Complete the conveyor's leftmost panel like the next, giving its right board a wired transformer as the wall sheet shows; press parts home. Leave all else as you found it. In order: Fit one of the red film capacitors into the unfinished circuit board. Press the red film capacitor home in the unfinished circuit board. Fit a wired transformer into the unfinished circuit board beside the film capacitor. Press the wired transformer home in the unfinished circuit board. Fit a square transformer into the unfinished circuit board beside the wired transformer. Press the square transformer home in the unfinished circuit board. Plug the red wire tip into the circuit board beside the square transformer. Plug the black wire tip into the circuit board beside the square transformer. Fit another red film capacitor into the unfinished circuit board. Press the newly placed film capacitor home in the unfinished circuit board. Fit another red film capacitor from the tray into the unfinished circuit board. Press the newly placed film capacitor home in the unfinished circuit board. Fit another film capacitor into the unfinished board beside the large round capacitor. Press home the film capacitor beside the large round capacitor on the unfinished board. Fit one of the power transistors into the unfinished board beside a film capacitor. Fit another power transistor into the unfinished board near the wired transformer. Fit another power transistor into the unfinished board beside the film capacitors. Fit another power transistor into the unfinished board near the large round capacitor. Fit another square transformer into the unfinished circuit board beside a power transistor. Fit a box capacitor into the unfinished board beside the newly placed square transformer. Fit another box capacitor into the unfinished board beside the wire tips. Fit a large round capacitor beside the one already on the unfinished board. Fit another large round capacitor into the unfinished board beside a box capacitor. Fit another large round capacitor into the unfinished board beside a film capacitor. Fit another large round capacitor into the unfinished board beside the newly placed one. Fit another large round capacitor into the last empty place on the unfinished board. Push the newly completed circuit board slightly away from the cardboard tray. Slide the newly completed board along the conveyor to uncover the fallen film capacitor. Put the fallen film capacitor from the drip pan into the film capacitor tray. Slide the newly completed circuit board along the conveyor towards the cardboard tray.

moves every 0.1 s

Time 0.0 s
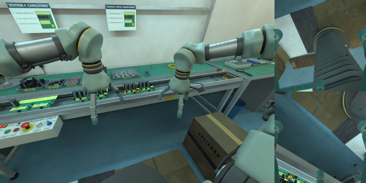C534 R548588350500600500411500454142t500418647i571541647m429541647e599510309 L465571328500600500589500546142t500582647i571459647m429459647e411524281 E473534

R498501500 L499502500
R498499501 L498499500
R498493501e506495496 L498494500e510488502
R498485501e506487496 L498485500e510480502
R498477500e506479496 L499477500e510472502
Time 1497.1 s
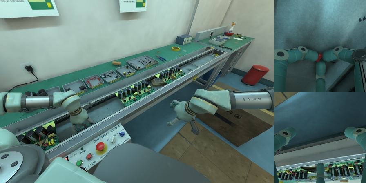C542 R556619331491592537405481525100t500442647i550529647m450529647e622538279 L422650332500600500600500504011t500513632i512494632m488494632e378559294 E522542

L502491500
L502490500
L502490500
L502488500
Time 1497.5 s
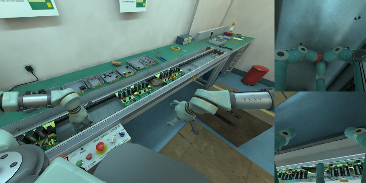C542 R556619331491592537405481525100t500442647i550529647m450529647e622538279 L422647332500600500600500504011t500513632i512494632m488494632e378559293 E522542

L502486500
L502482501
L502481501
L502486501
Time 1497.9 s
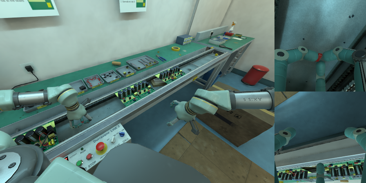C542 R556619331491592537405481525100t500442647i550529647m450529647e622538279 L422640332500600500600500504011t500513632i512494632m488494632e377557291 E522542

hold
hold
hold
L502496500
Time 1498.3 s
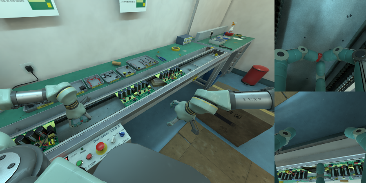C542 R556619331491592537405481525100t500442647i550529647m450529647e622538279 L422639332500600500600500504011t500513632i512494632m488494632e376557291 E522542

L502490500
L502485500
L502485500
L502485500
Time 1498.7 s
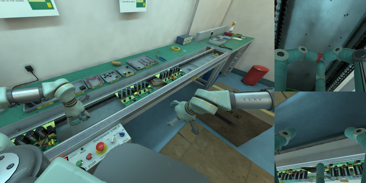C542 R556619331491592537405481525100t500442647i550529647m450529647e622538279 L422633332500600500600500504011t500513632i512494632m488494632e376556289 E522542

L503484500
L503477501
L502470501
L502464501
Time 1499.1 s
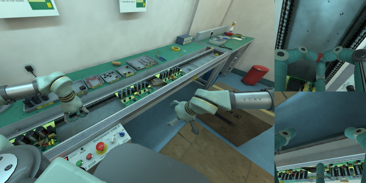C542 R556619331491592537405481525100t500442647i550529647m450529647e622538279 L422624332500600500600500504011t500513632i512494632m488494632e375555288 E522542

L502464503m504500498
L501471514501498500500
L500480528503496500500
L499491542504493500500
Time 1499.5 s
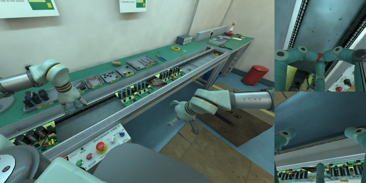C542 R556619331491592537405481525100t500442647i550529647m450529647e622538279 L422614336500600502600500506011t500513632i512494632m488493632e376555290 E522542

L499498549505492501500
L498503552505491501500
L498504552506491500500
L498504552506491500500
